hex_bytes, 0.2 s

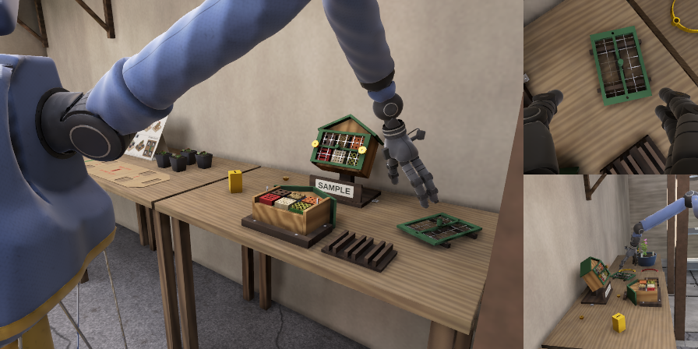R 436 332 969, 38 92 11, 20 4 -98, 148, tips 0 -86 177, 15 84 178, -15 84 178. Base. Camera 480, 0 28 96, 100 1 0

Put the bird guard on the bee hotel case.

9448438967E9687709087800800800800800800800800800800800800
